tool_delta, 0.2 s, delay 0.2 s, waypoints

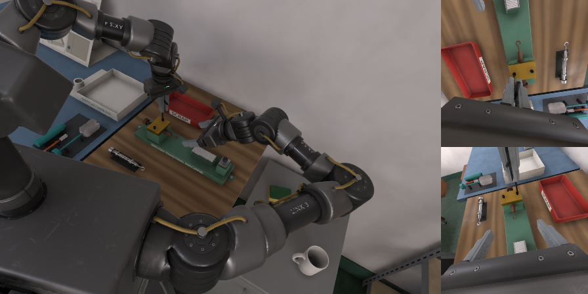R 18 663 595, -67 64 37, 48 0 88, 92. L -97 643 683, 0 100 0, -79 0 -62, 5. Base. Camera 790, 12 76 63, 99 -16 0

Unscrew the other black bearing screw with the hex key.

R500500499 L498505500499500616496 B500500501
